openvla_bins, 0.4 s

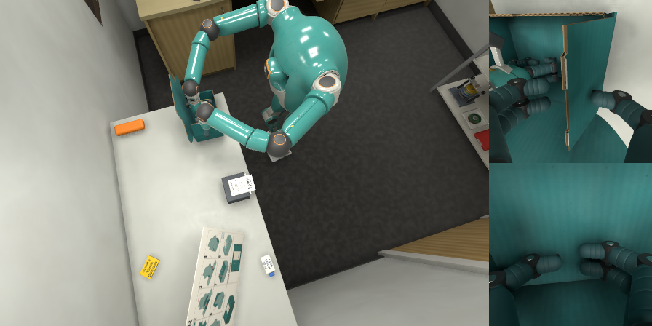R -249 -255 1278, -1 37 93, 25 90 -35, 17, tips 0 -18 125, 12 16 128, -12 17 129. L -192 -190 1116, -19 1 98, 18 98 3, 42, tips 0 30 129, 12 -29 130, -12 -29 130. Base. Camera 1145, -1 -29 -96

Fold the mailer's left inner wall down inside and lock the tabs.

128 128 128 128 128 128 44 128 128 128 128 128 128 128 128 128 122 103 140 131 124 129 88 128 129 128 128 128 128 128 128 128 128 128 128
